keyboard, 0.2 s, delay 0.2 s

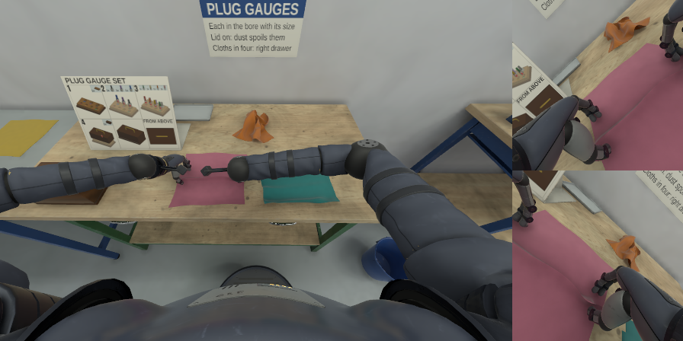R -67 578 386, 0 100 1, -7 -1 100, 26, tips 15 28 124, 23 68 126, 6 70 125, -10 41 65, -21 39 58. L -291 571 387, 0 100 1, -11 1 -99, 50, tips 15 -15 125, 23 -81 126, 7 -79 126, -10 -40 66, -22 -39 60. Base. Head 0 54. Camera 1493, 0 81 58, 100 0 0

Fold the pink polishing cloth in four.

R> z2 L> f3 w1 x9 index 0 3 1 middle 0 1 0 ring 0 -1 0 little 1 0 -1
